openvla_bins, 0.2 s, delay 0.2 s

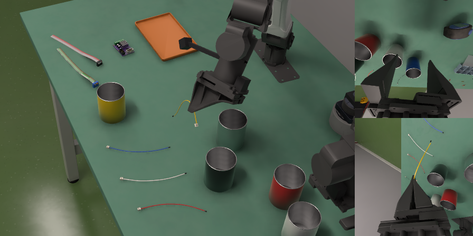R 32 -23 1207, -38 88 29, 51 -6 86, 0. L 356 182 1089, -6 74 67, 38 64 -67, 75. Camera 1054, 3 -69 -72

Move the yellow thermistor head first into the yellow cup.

99 110 141 126 130 127 0 128 128 128 128 128 128 255
